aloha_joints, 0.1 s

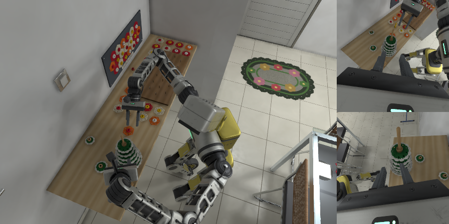R joints 124 68 -99 124 -56 58 -15, 379 -128 314, 24 66 -71, 94 -34 1, 37. L joints 109 39 -64 71 131 -100 139, 448 133 460, -6 -71 -71, -100 8 0, 37. Torso joints 355. Base. Camera 386 489 1288, -17 -54 -82, -96 26 3
[1.910, 0.677, -1.114, 1.237, 2.287, -1.746, 2.434, 0.34, 2.157, 1.188, -1.732, 2.156, -0.985, 1.006, -0.270, 0.34, 0.355, 0.000, 0.000, 0.000]

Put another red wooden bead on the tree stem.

[1.911, 0.678, -1.113, 1.243, 2.288, -1.746, 2.437, 0.34, 2.160, 1.195, -1.730, 2.164, -0.985, 1.008, -0.268, 0.34, 0.355, -0.005, 0.000, 0.008]
